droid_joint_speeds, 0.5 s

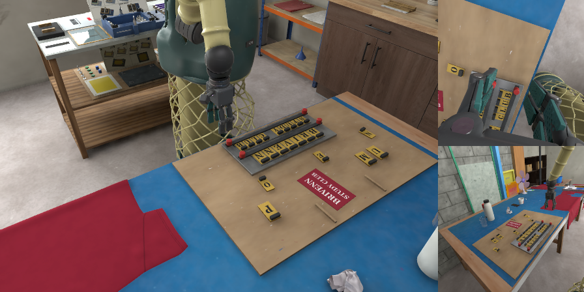R joints 164 14 -34 131 -3 -28 73, 452 -509 185, 0 1 -100, -96 29 0, 60. Torso joints 605. Base. Camera 1056 -1213 845, -50 58 -64, 76 65 0

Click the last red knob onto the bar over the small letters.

[0.00, 0.00, 0.00, 0.00, 0.00, -0.01, 0.00, 0.47, 0.000, 0.000, 0.000, 0.000]
